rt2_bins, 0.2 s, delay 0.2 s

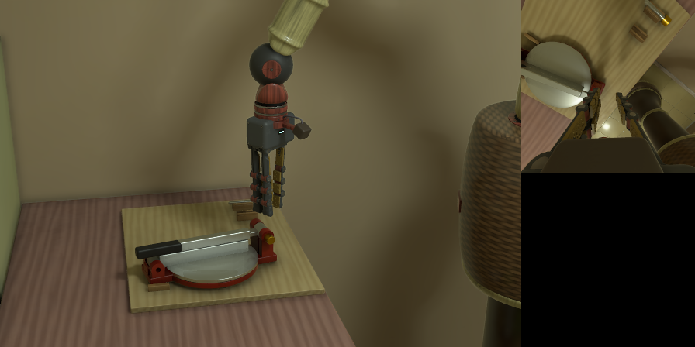R 576 124 120, 0 0 -100, -49 -87 0, 32. Camera 308 1539 734, 19 -91 -36, -98 -20 0

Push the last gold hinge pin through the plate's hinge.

0 137 91 121 128 128 171 193
